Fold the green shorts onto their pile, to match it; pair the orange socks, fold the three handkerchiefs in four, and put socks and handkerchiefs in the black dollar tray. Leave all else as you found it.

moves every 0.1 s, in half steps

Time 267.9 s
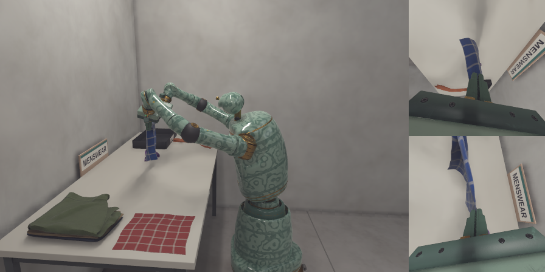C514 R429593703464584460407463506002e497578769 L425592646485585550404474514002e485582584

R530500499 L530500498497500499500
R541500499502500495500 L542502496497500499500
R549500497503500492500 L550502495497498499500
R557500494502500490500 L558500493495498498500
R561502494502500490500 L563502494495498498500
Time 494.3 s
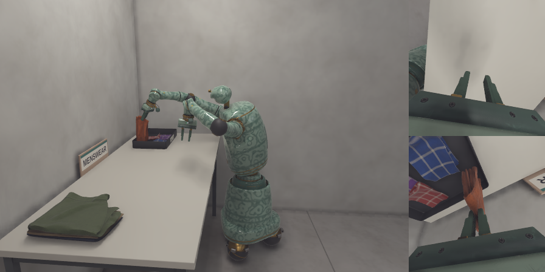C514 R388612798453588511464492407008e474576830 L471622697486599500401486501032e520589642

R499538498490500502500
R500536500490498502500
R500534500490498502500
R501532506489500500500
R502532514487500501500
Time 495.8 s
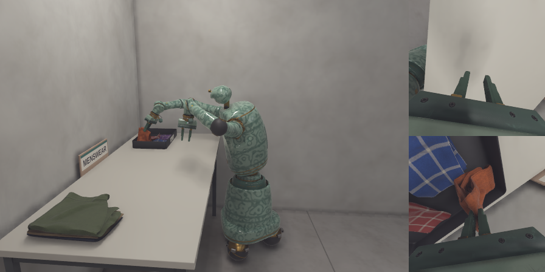C514 R388636813449585490465469412008e474590861 L471622697486599500401486501032e520589642

R502524530495500502500
R502522530494500501500
R502522530494498501500
R502524530494498501500
R504522529
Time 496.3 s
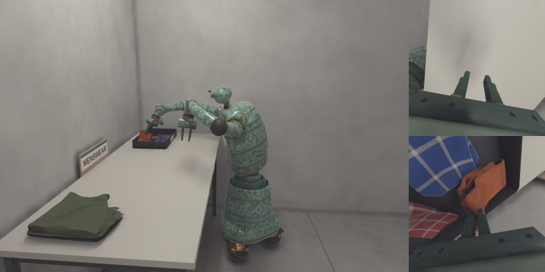C514 R388643821448584485466464413008e477595869 L471622697486599500401486501032e520589642

R504522529496500500500
R502522530
R502522530496500500500
R504522529496500500500
R505520531496500500500
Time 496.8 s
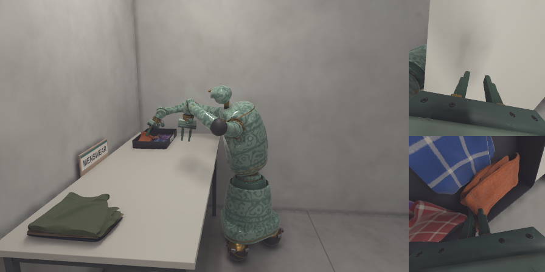C514 R388649828448584482466461415008e479599874 L471622697486599500401486501032e520589642

R503520527496498502500
R503516525496498502500
R503512521
R504510518497500499500
R502508514
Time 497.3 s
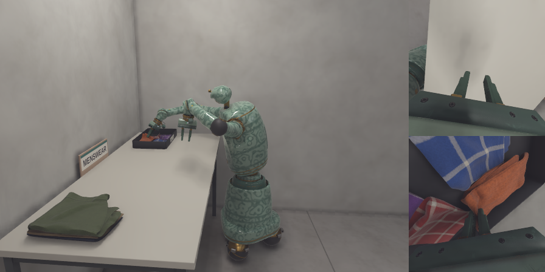C514 R389653834448583479467458415008e482602879 L471622697486599500401486501032e520589642

R500506511
R501504506
R502502504498500501500
hold
hold
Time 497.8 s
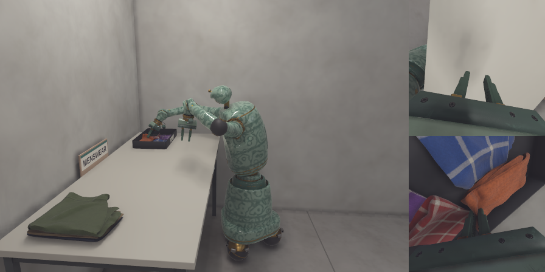C514 R389654835448583478467457416008e482603880 L471622697486599500401486501032e520589642

hold
hold
R501498502500500500496
R501496502500500500510
R501494502
R501494502500500500507
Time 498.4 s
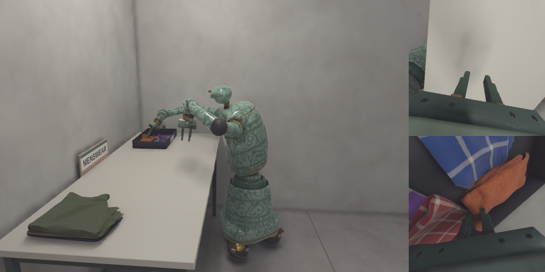C514 R389653836448583479467458416025e482603880 L471622697486599500401486501032e520589642

hold
R501496502
hold
hold
hold
R502498504
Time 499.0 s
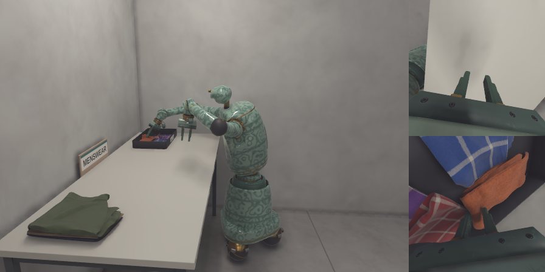C514 R389653836448583479467458416025e483603880 L471622697486599500401486501032e520589642

R503496507502500499500
R503492512
R504490518504500500500
R506486524504500500500
R508480527504498498504
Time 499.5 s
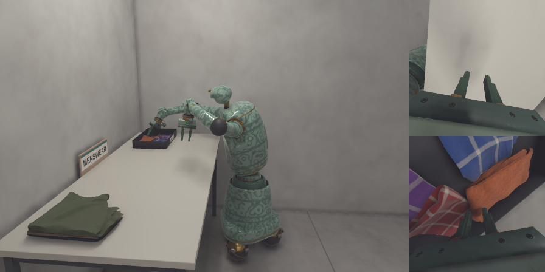C514 R390651841449584481467460414025e484602881 L471622697486599500401486501032e520589642

R509474529507498497500
R510470531511500495500
R510464526513500494500
R511462519514500492506
R511462510511504491500
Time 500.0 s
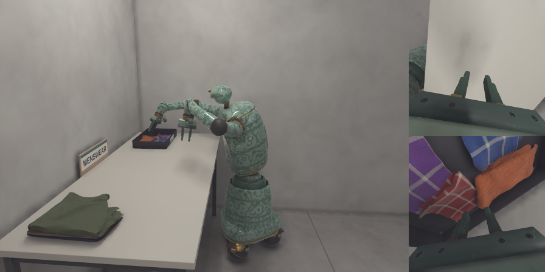C514 R392642847454588489466471411035e485596881 L471622697486599500401486501032e520589642

R512460503509508491505
R517460499508512494500
R519458498508512494504
R522460499510512493500
R523462496507512492504
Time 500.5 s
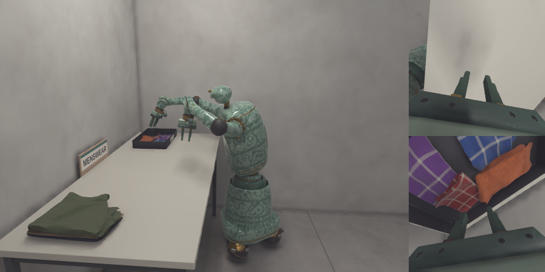C514 R397632847459591501455480413048e485588878 L471622697486599500401486501032e520589642

R524466496505514491500
R526468495503514492504
R527468492503516492500
R529468491501516493504
R529470491501516493500
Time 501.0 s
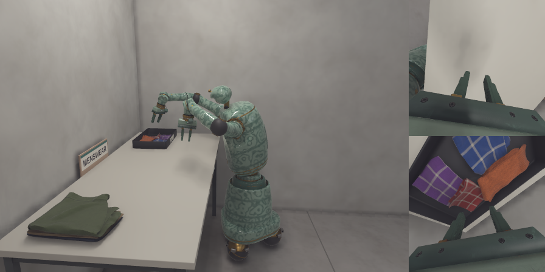C514 R404624845466594508442486420056e486581876 L471622697486599500401486501032e520589642

R531472490500518491504
R534472487500518491500
R535474486501516493504
R534476489501516493500
R532478488499514494500
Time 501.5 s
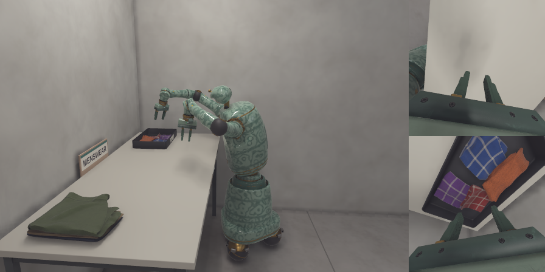C514 R412617842474596514429491430064e487575873 L471622697486599500401486501032e520589642

R528484489499512494500
R523488492500510496500
R515492493501506497500
R509494496501502497503
hold
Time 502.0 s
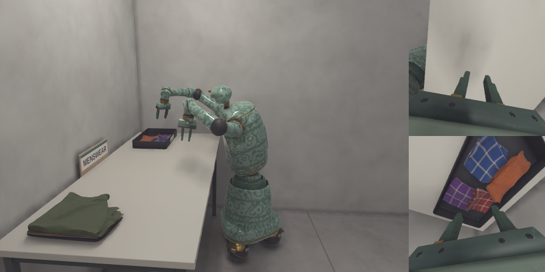C514 R416615840478596516425494434067e488572872 L471622697486599500401486501032e520589642

hold
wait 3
R507498497498504501500 L502498499500500500503
R513498494498506501504 L502498499500500500509
R525496491497508499500
R535496486497510497508 L501500502500500500510
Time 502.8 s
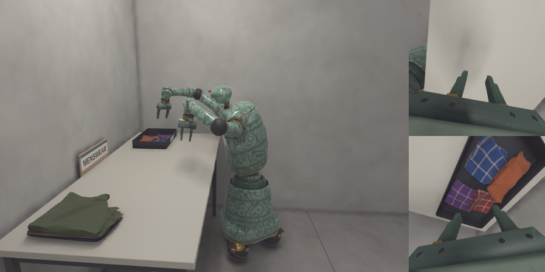C514 R419615839479596515423493437071e489572873 L471622697486599500401486501041e520589642

R546496481496516495500
R555496477496520495506 L502500499500500500510
R560496473496522495500 L502498499
R562496472495522494506 L502498499500500500510
R562496472493522494500
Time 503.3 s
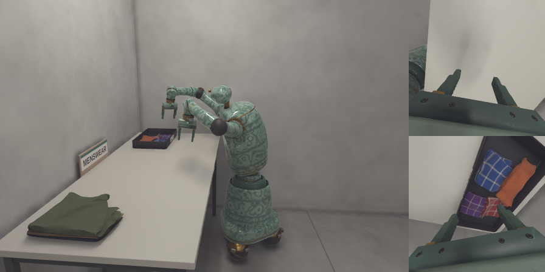C514 R433614833485598515413494452088e493570876 L471622697486599500401486501071e520589642

R562496472493522494506 L501500502500500500511
R563496474495522494500
R562496472495522494505 L502498499500500500510
R562496472493522494500 L502498499
R562494472493520494506 L502498499500500500510
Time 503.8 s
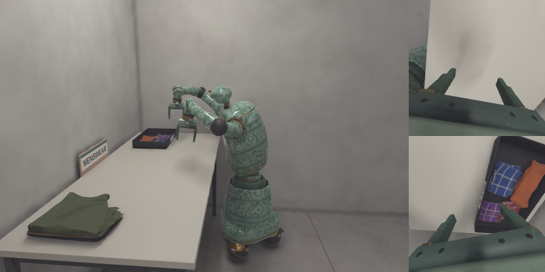C514 R449613826492599512404496471099e495569878 L471622697486599500401486501092e520589642

R561496475493520494500
R558496474495520494504 L500500500501500502506
R549496478495518494500
R540496482496514495500
R527498488497510497500
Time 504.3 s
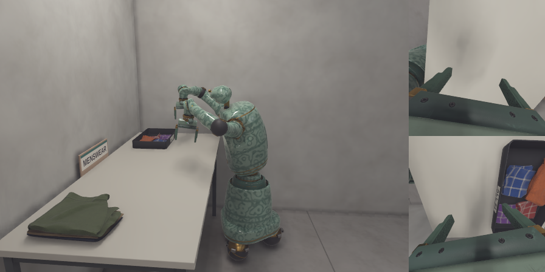C514 R463612820498600509401499487109e496570880 L471622697486599500401486501108e520589642

R518498492499506498500
hold
hold
hold
hold
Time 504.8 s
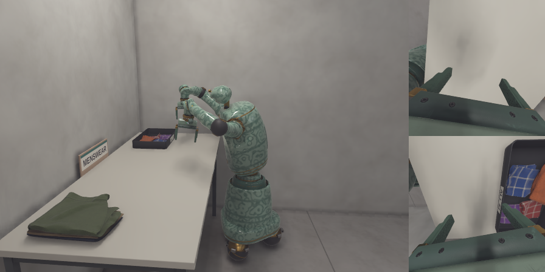C514 R465612819499600509400500490109e496570880 L471622697486599500401486501108e520589642

hold
hold
hold
hold
hold
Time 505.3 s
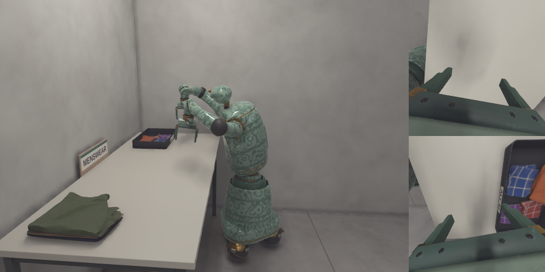C514 R465612819499600509400500490109e496570880 L471622697486599500401486501108e520589642

done
